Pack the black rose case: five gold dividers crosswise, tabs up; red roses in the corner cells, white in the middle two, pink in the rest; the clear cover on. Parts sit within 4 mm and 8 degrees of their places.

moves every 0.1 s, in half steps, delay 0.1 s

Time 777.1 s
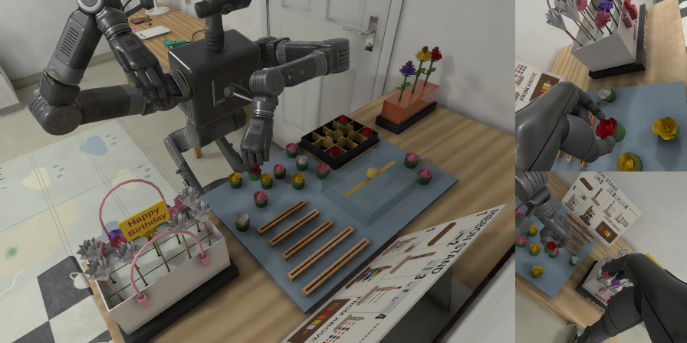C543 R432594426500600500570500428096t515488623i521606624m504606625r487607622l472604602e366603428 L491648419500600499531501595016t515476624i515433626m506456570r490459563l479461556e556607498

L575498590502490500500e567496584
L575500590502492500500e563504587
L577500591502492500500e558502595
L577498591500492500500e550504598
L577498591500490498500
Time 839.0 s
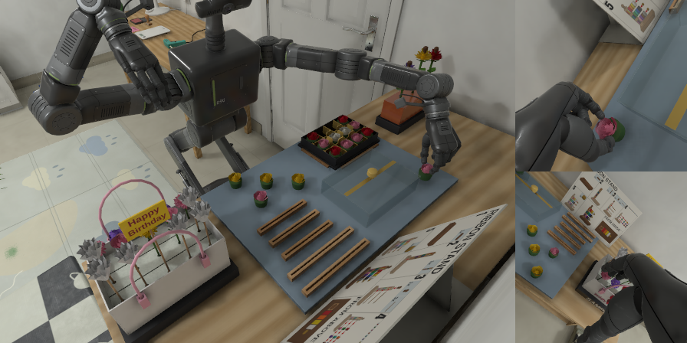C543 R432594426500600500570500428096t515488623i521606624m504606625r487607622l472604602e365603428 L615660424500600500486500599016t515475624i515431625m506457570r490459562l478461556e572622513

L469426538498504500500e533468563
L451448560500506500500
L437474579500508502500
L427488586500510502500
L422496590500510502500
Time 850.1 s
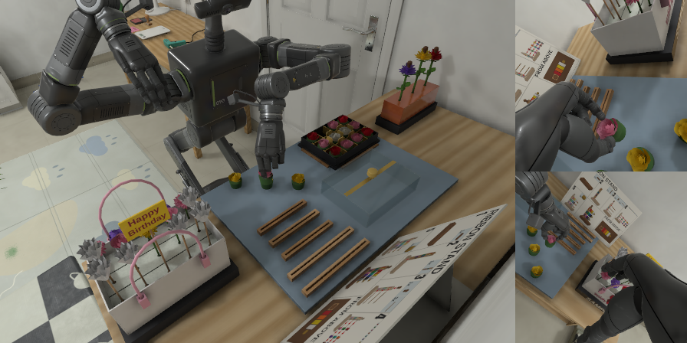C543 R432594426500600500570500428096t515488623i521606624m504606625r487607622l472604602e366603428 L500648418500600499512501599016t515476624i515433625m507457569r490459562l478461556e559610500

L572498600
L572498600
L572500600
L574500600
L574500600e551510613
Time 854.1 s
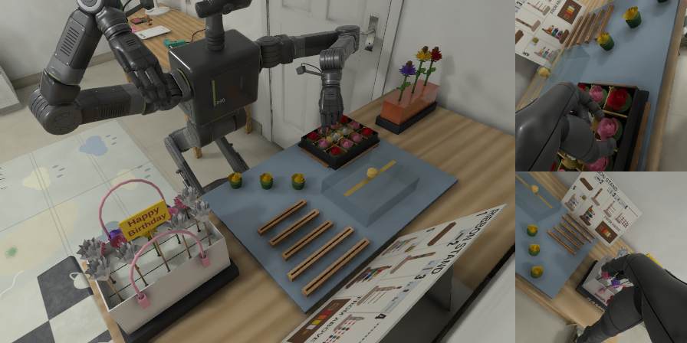C543 R432594426500600500570500428096t515488623i521606624m504606625r487607622l472604602e365603428 L548664481500600500512500599022t515480624i515429626m507457569r490459562l479460555e583626577

Lr500501503
Lr500500502
Lm499500501l500500501
Lr500500501l500500501
Lm500500501
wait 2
L500484500
L500464500
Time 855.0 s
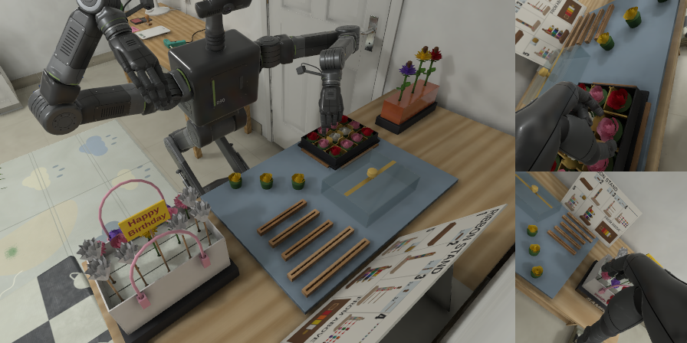C543 R432594426500600500570500428096t515488623i521606624m504606625r487607622l472604602e365603428 L548664481500600500512500599025t515481624i515425626m506457574r490460566l478461559e583625577

L502440494500498500500e503476488
L505426482500494500500t500498500i500503500e504468470
L518434453500488500500t500496500i500504500m500500499r500500499e508468447
L528452426500480500500t500498500i500502500m500499500r499500500
L540476403500474500500
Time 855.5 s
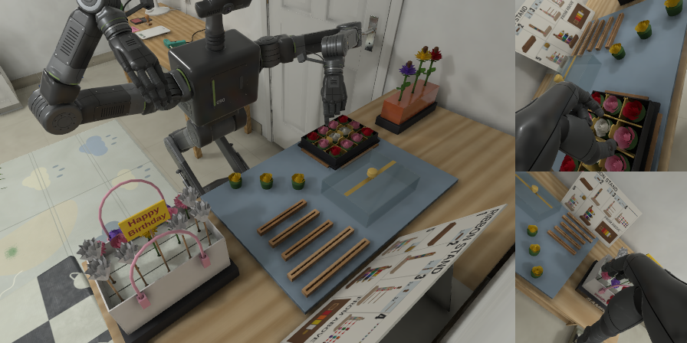C543 R432593427500600500570500428096t515488623i521606624m504606625r487607622l472604602e365603428 L551650475500600500507500600022t515479624i515427626m506457574r490460566l478461559e584619567

L543488389500472500500m500500501r500500501
L545498385500470500500
L545498385500470500500e490484397
L545500387498470498500
L545498387498470498500
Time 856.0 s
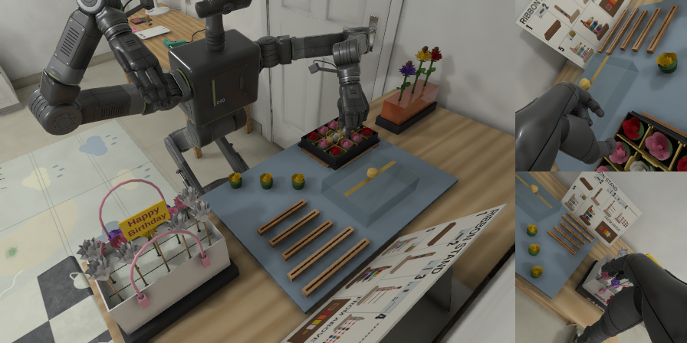C543 R432594426500600500570500428096t515488623i521606624m504606625r487607622l472604602e365603428 L561648448499600501483499599022t515479624i515427626m507457575r490460566l478461559e583616542

L545500387498470498500
L545500393498472498500
L540502407498474498500
L532506424498478500500e466494429
L522510448498486500500
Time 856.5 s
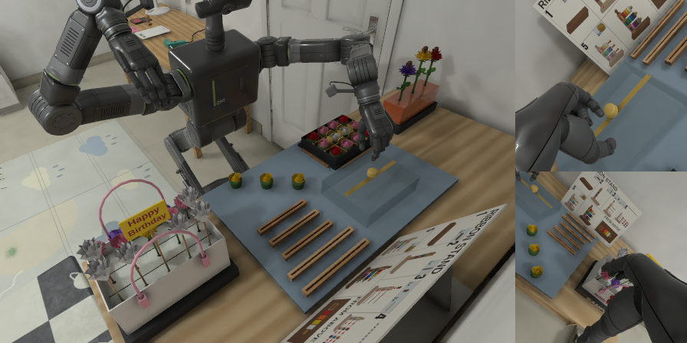C543 R432594426500600500570500428096t515488623i521606624m504606625r487607622l472604602e365603428 L570648424500600501462499593022t515479624i515427626m507457575r490460566l478461559e577615523

L514512471498492498500
L507510491498496498500
hold
hold
L502498502
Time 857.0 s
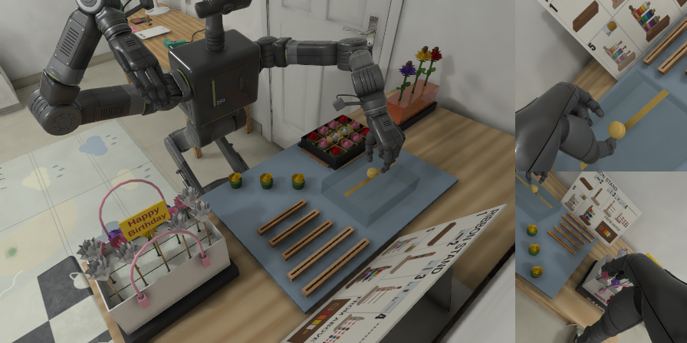C543 R432594426500600500570500428096t515488623i521606624m504606625r487607622l472604602e365603428 L573650416500600500456500590022t515479624i515427626m507457575r490460566l478461559e573615516

hold
hold
L494506502
L490514503500502500500
L488526503
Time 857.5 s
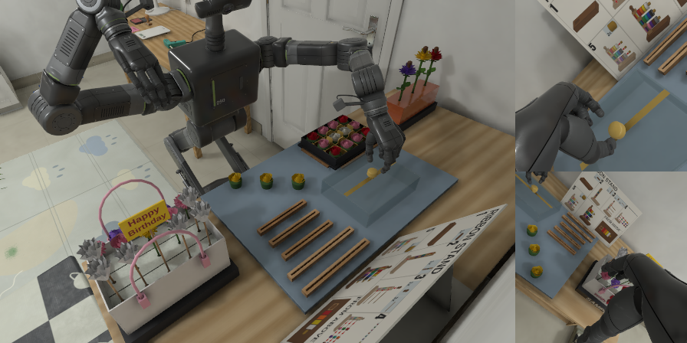C543 R432594426500600500570500428096t515488623i521606624m504606625r487607622l472604602e365603428 L573651416500600500456500590022t515479624i515427626m507457575r490460566l478461559e573616516

L492530501498502500500t500498500i500504500
L496528502t500496500i500506500
L500518504i500506500
L500506504t500496500i500506500
Lt499496500i500506500
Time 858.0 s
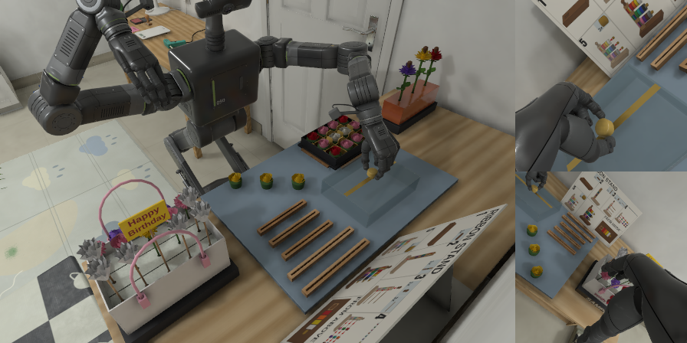C543 R432594426500600500570500428096t515488623i521606624m504606625r487607622l472604602e365603428 L572658416500600499457501590015t516475624i515433626m507457575r490460566l478461559e574619516

L500500502i500501499
Lt500501500i500503499
Lt501496499i501507498m500500499r500500499
Lt501493498i501510498m500500497r500500497l501500497
Li501508498
Lm500500497r500500497
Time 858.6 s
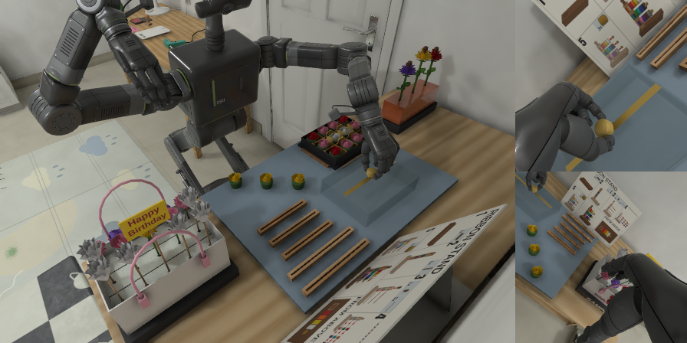C543 R432594426500600500570500428096t515488623i521606624m504606625r487607622l472604602e365603428 L571658416500600499457501590012t515474624i515436625m507457573r490460565l479461559e574619516

Lm500500497r500500497l500500498
Lm500500497r500500497l500500498
Lm500500497r500500497l500499498
L502496504
Lm500500497r500499498l500499498
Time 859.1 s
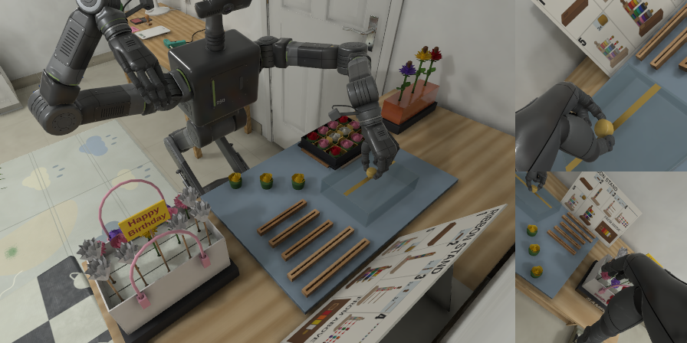C543 R432594426500600500570500428096t515488623i521606624m504606625r487607622l472604602e365603428 L571658416500600499457501590013t515474624i515437625m507456568r490460560l479460554e574619516

hold
L500498504
Lm500499498r499499499l500499499
hold
L500488502
L500474502
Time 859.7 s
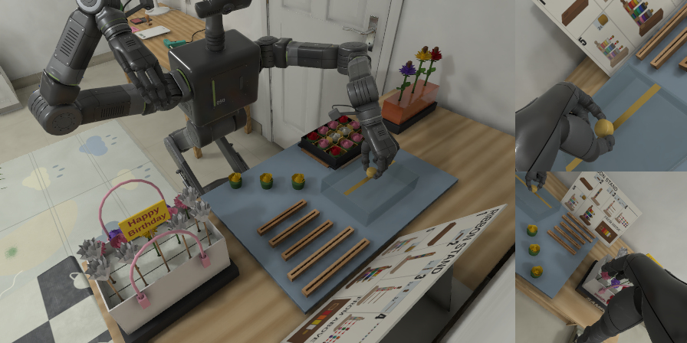C543 R432594426500600500570500428096t515488623i521606624m504606625r487607622l472604602e365603428 L572658416500600499457501590013t515474624i515437625m507455565r490459558l478459552e574619517

L500452502
L500428504e492462495
L497420516
L495428534500500500500
L491450563
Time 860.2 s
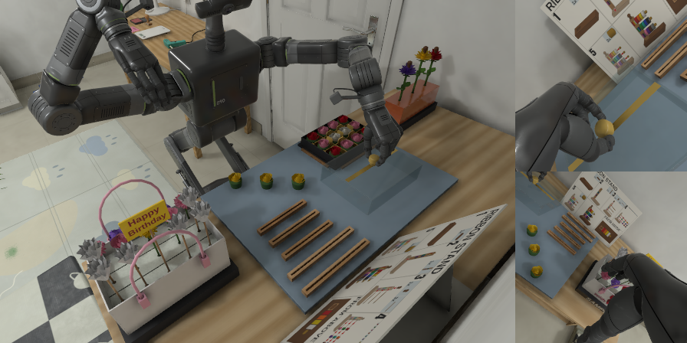C543 R432594426500600500570500428096t515488623i521606624m504606625r487607622l472604602e365603428 L571643419500600499457501590013t516474624i515437625m507455564r490458558l478459552e573612518

L487470591
L481484611e537494591
L478494619e534498599
L478496621502498502500e528502599
L480498619e522506598
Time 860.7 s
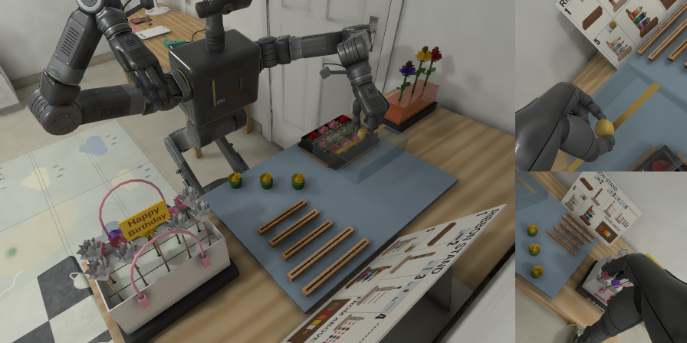C543 R432594426500600500570500428096t515488623i521606624m504606625r487607622l472604602e365603428 L567640441500600499457501590013t516474624i515437625m507455564r490458558l478459552e580610534

L480498617e516508598
L479498615e510508597
L481498607e505510589
L483500589e500508574
L489504565e497506556
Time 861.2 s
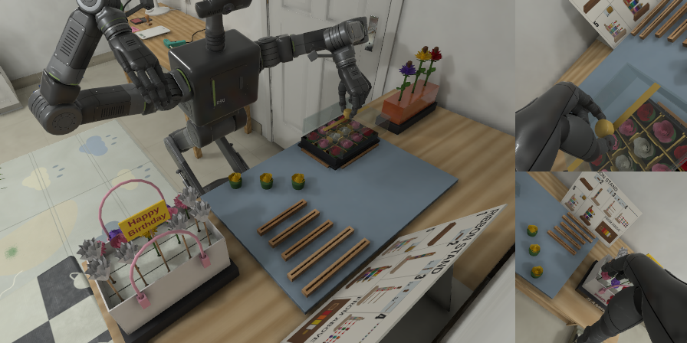C543 R432593427500600500570500428096t515488623i521606624m504606625r487607622l472604602e365603428 L562640470500600499456501590013t516474624i515437625m507455564r490458558l478459552e584613562

L490508543
L496508524
L497504510
hold
hold
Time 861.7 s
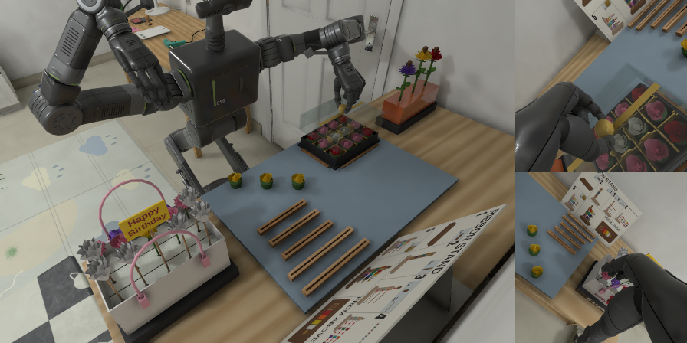C543 R432594426500600500570500428096t515488623i521606624m504606625r487607622l472604602e366603427 L561642476499600500456500590013t516474624i515437625m507455564r490458558l478459552e584614567

L500496502
L500498502
L500506498500498498500
L502516494502498498500
L500524494
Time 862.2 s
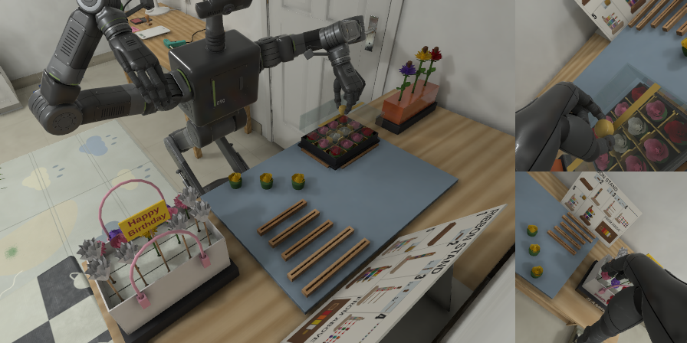C543 R432593426500600500570500428096t515488623i521606624m504606625r487607622l472604602e366603427 L561643475500600500455500590013t516474624i515437625m507455564r490458558l478459552e584614567

L500526498
L500524502
L500520502
L500510502
hold
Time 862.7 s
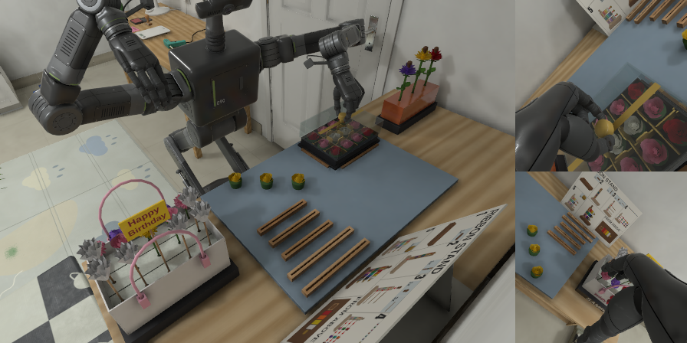C543 R432594426500600500570500428096t515488623i521606624m504606625r487607622l472604602e366603427 L562650475500600501455499589013t516474624i515437625m507455564r490458558l478459552e584617567

hold
hold
Lt501492498i501506499r500499499
hold
hold
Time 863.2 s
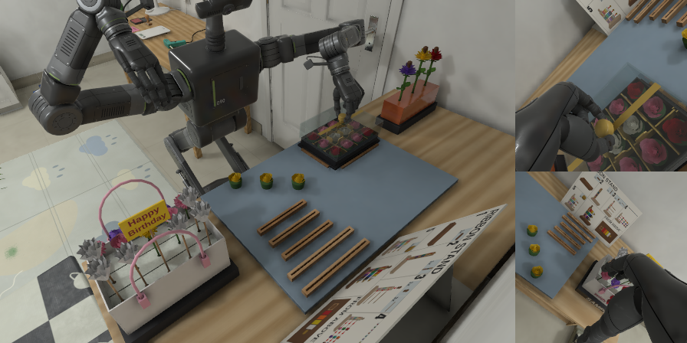C543 R432594426500600500570500428096t515488623i521606624m504606625r487607622l472604602e366603427 L562650475500600501455499589013t516474624i515436626m507455564r490458557l478459552e584617567

L498496500
hold
hold
hold
L500508502
L500520502
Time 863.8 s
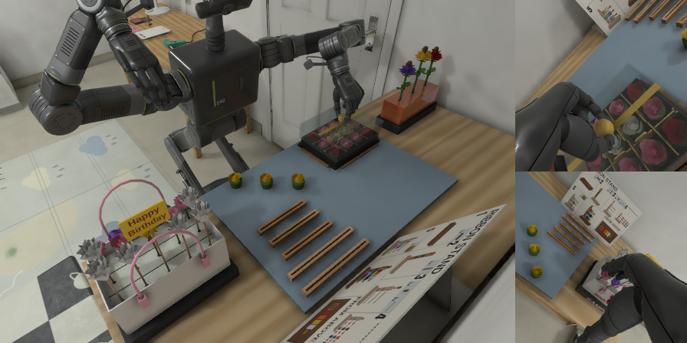C543 R432594426500600500570500428096t515488623i521606624m504606625r487607622l472604602e366603427 L561650474500600501455499589013t516473624i515436626m507455564r490458557l478459552e584617566

L500526502
L500522502
L500514502
hold
hold
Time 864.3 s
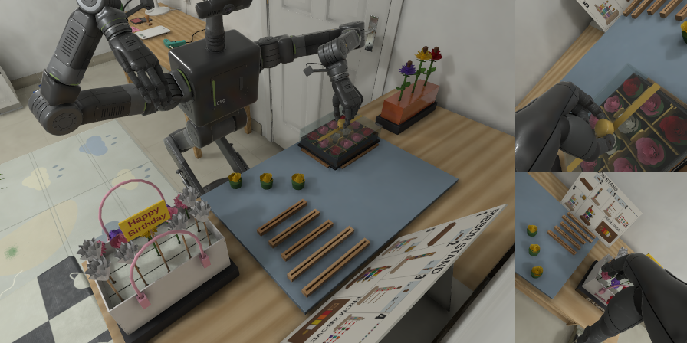C543 R432594426500600500570500428096t515488623i521606624m504606625r487607622l472604602e366603427 L561655475500600501455499589013t516473624i515436626m507455564r490458557l478459552e584619567

hold
Lt500496499i500504499
Lt499500500i500501500
Lt500501500i500499500
Lt500501500i500498500
Lt500502500i500497500
Lt500503500i500497500
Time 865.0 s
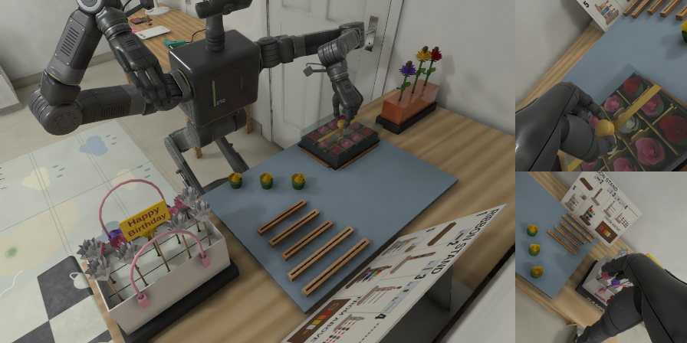C543 R432594426500600500570500428096t515488623i521606624m504606625r487607622l472604602e366603427 L562655475500600501455499589015t515475624i515434626m507455564r490458557l478459552e584619567

Lt500506500i500493500m500500502r500502502l500500502
Lt500504500m500500506r500501504l501503503
Lt500501500l501502504
Li500499499m499500506r500500502l500500502
Lm499501504r500500502l500500502
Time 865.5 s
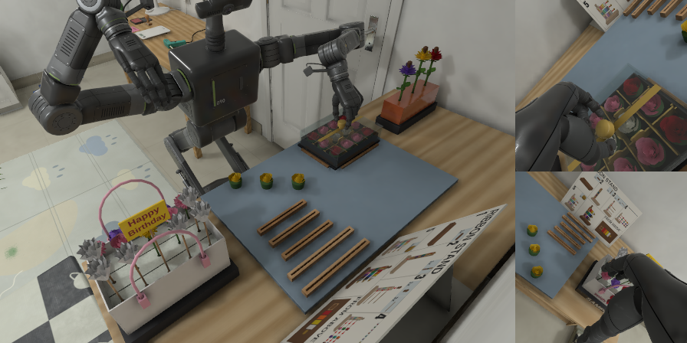C543 R432594426500600500570500428096t515488623i521606624m504606625r487607622l472604602e366603427 L562655475500600501455499589023t515480624i515427626m507455570r490459561l479461556e584619567

Lm500501503r500500502
Lr500500502l500500502
Lm500500501r500500502
Lr500500502l501500502
Lr500500502l501500501
L500488502l501500501
L500472502r500501501l500501501
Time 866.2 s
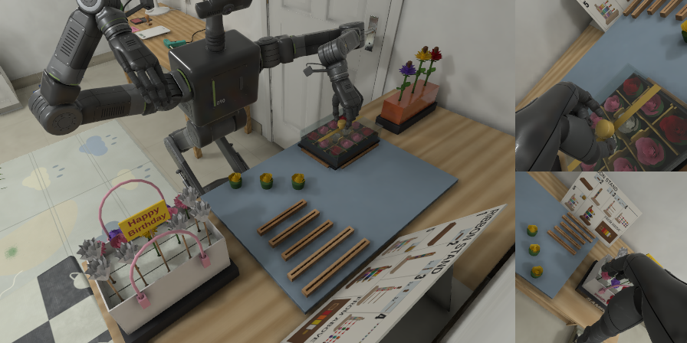C543 R432594426500600500570500428096t515488623i521606624m504606625r487607622l472604602e366603427 L561655475500600501455499589022t515479624i515427625m506456574r490459565l479460559e584619567

L500448504
L499432508
L500422520e495468512
L503424532
L505438541
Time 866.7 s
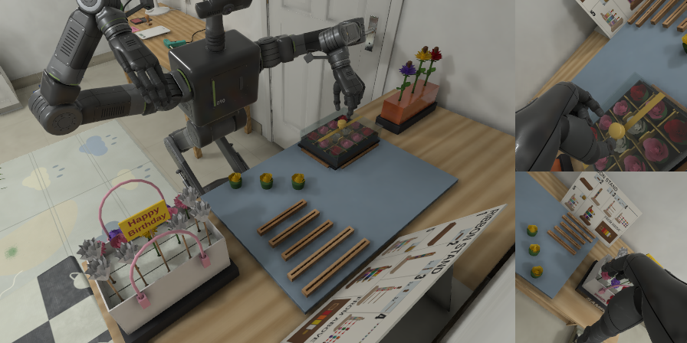C543 R432593426500600500570500428096t515488623i521606624m504606625r487607622l472604602e365603428 L562641477500600501455499589022t515479624i515427625m506456574r490460566l478461560e583613569

L505458543
L505474535
L504484524
L501492514
L500496506
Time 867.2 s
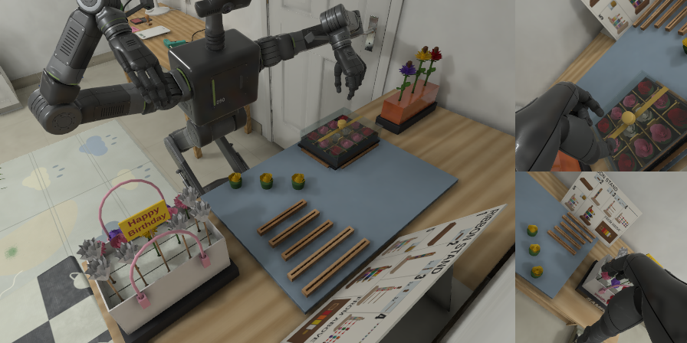C543 R432594427500600500570500428096t515488623i521606624m504606625r487607622l472604602e365603428 L563633484500600501455500589022t515479624i515427625m506456574r490460566l478461560e582612574

hold
hold
hold
hold
hold
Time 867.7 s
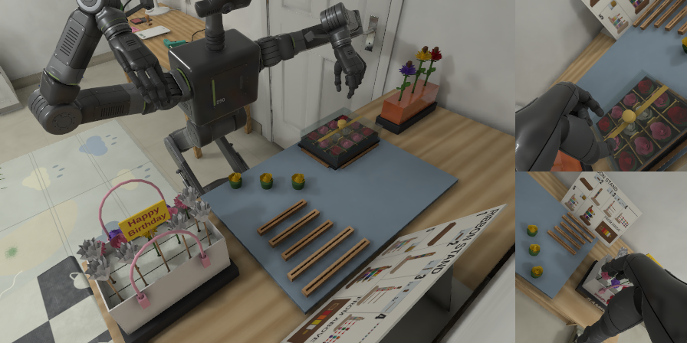C543 R432594426500600500570500428096t515488623i521606624m504606625r487607622l472604602e365603428 L563633485500600501455499589022t515479624i515427625m506456574r490460566l478461560e582612574

hold
hold
hold
hold
hold
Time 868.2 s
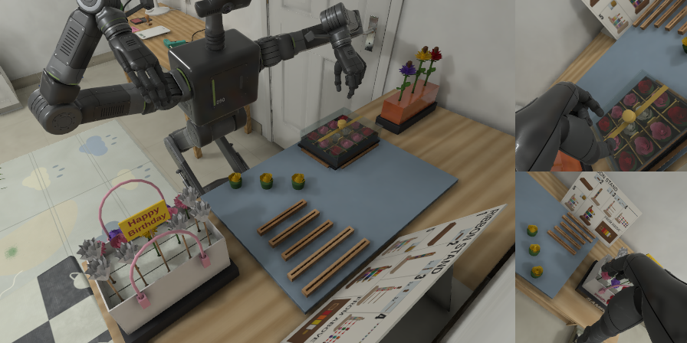C543 R432594427500600500570500428096t515488623i521606624m504606625r487607622l472604602e365603428 L563633485500600501455499589022t515479624i515427625m506456574r490460566l478461560e582612574

done
